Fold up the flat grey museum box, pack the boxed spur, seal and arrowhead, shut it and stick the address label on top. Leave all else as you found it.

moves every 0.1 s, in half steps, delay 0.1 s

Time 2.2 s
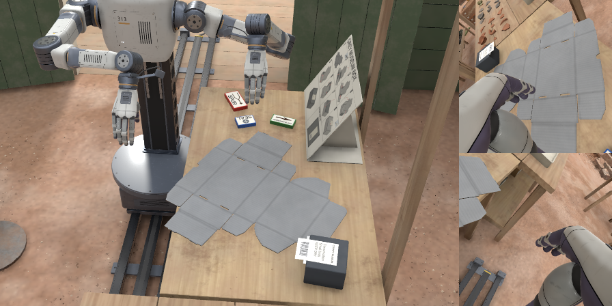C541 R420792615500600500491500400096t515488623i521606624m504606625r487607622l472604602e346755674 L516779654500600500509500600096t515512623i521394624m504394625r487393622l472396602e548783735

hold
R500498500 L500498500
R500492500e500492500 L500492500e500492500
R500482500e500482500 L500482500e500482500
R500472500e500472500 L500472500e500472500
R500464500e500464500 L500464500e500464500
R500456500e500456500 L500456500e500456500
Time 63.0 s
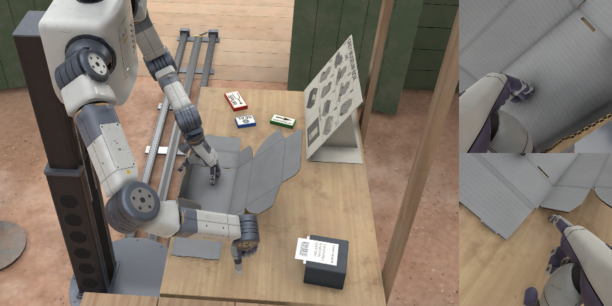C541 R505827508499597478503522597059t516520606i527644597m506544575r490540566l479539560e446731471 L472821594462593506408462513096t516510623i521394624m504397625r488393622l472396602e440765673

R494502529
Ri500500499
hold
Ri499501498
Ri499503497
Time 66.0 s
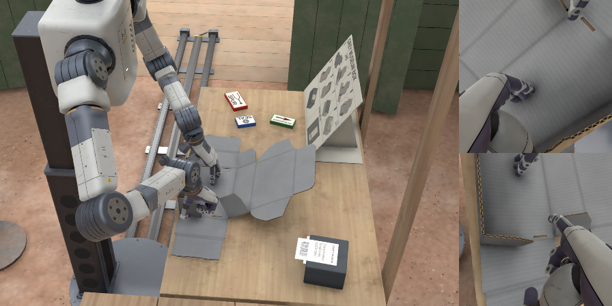C541 R472814540480596480567529568059t516520606i526643597m506544575r490540566l479539560e430731466 L472821594463593506408462513096t516509622i521394624m504396624r488393622l472396602e440765673

R504516438512462492500
R511514438513464494500i501500500
R515514438513464494500
R512522446515466493500 Lm503477496
R499538459516468492500
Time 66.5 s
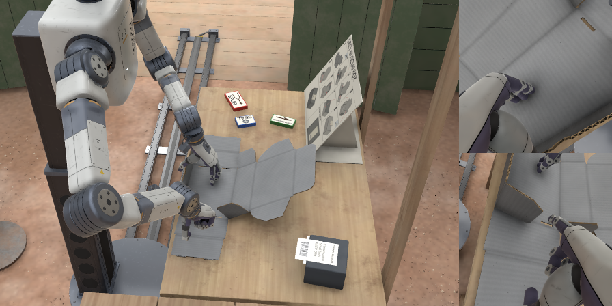C541 R473817526492599485545517588059t516520606i526643597m506544575r490540566l479539560e428718458 L472821594463593505408462513096t516509622i521394624m504396624r488393622l472396602e440765673

R485552467516472492500
R479556470517474494500e487520506
R482546475514478496500e477528506
R491526486
R501510497504494498500
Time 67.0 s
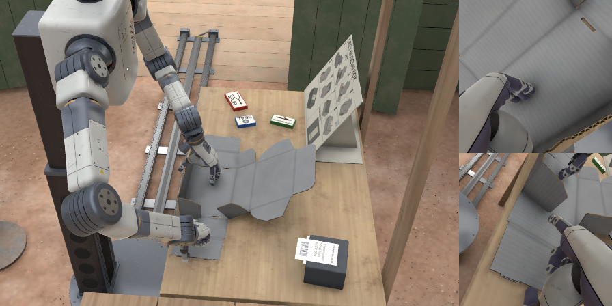C541 R469828518500600497523503597059t516520606i527643597m506544575r490540566l479539560e425720459 L472821594463593505408462513096t516509622i521394624m504397625r488393622l472396602e440765673

hold
hold
hold
Lm503476495
hold
Lt499499501
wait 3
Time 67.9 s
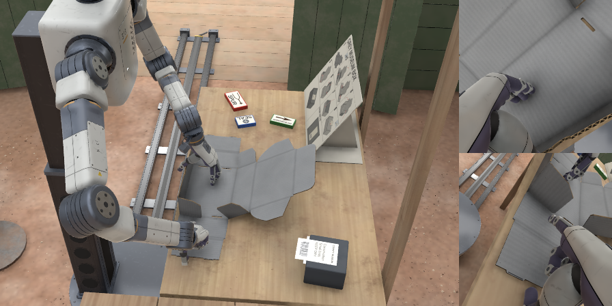C541 R469828518501600498522502598059t516520606i527643597m506544575r490540566l479539560e425720459 L472821594463593505408462513096t515511623i521394624m504396625r488393622l472396602e440765673

hold
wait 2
R504510498
R504516498
R504522498
R506520499
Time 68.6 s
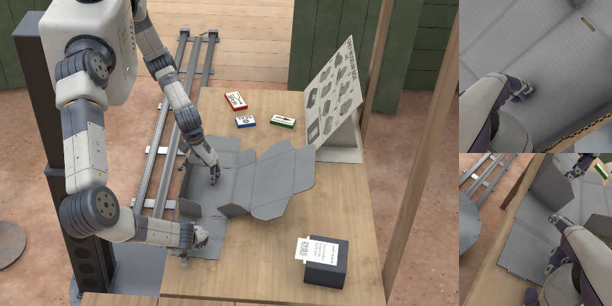C541 R469830518501600498522502598059t516520606i527643597m506544575r490540566l479539560e425722460 L472821594462593505408462513096t515510623i521394624m504396625r488393622l472396602e440765673

R508514512 Lt500498500
R509506524
R507502530
R506502523
R507496515
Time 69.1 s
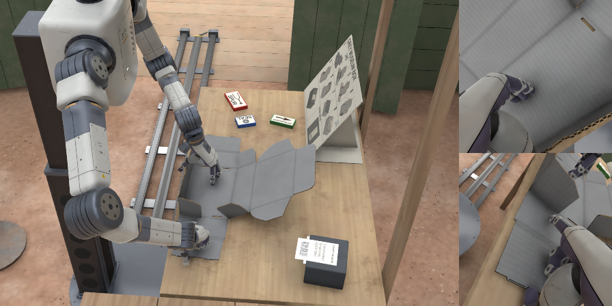C541 R470832522501600498522502598060t516519607i527643597m506544575r490540566l479539560e427724461 L472821594462593505408462513096t515509623i521394624m504396625r488393622l472396602e440765673

R506488513
R505480511 Lm504476495
R505472511
R507466515 Lm504475495
R507464519
